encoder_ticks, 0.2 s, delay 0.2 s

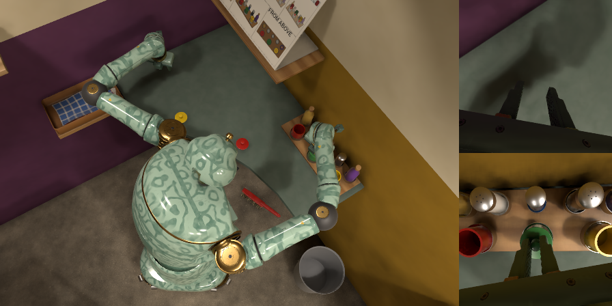R joints 121 10 -98 74 -115 96 20, 630 -15 82, 24 5 -97, 26 -97 1, 15. L joints 91 131 -70 117 123 -97 -114, 252 625 82, 16 19 -97, 75 -67 -1, 37. Torso joints 180. Base. Camera -15 -384 1451, 22 34 -91, 88 -47 3
3423,2167,939,2894,738,3142,2274,15,3079,3543,1249,3375,3450,944,746,37,180,0,0,2048

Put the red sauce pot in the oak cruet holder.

3412,2169,936,2896,734,3132,2279,0,3077,3541,1249,3375,3450,944,747,37,180,0,0,2048
